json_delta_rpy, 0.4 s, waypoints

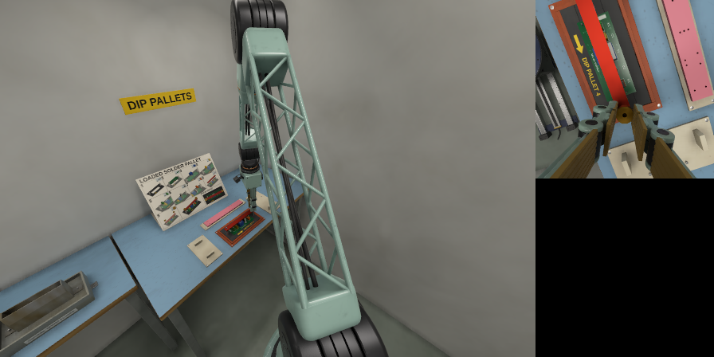R 623 -388 87, 1 0 -100, 89 -45 1, 24. Base. Camera 38 143 803, 55 -62 -56, -75 -66 0

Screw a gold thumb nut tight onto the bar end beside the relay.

{"arm": {"position": {"x": 0.2, "y": 0.0, "z": -0.1}, "rotation": {"roll": -0.1, "pitch": 0.1, "yaw": -37.7}, "grip": 0.11}, "base": {"forward": 0.1, "left": 0.1, "turn_left": 0.0}}
